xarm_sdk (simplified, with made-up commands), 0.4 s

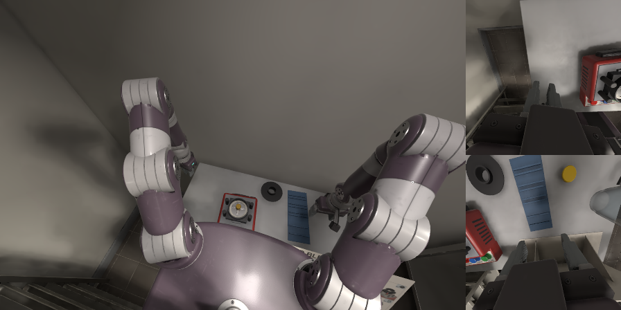R 336 -266 242, 0 0 -100, 9 -100 0, 68. L 368 340 253, 0 0 -100, -24 -97 0, 17. Base. Camera 13 21 980, 57 16 -81, 28 -96 0
right.set_servo_cartesian([335.9, -266.4, 242.2, -180.0, 0.1, 5.1])
right.set_gripper_position(611)
left.set_servo_cartesian([368.0, 340.2, 252.8, 179.9, 0.3, -14.0])
left.set_gripper_position(157)
base.move(0.0, 0.0, 0.0)

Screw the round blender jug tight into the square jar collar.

right.set_servo_cartesian([345.2, -324.9, 244.8, -180.2, 0.3, 24.1])
left.set_servo_cartesian([367.9, 340.0, 251.5, 180.0, 0.2, -14.0])
base.move(0.2, 0.0, 0.0)
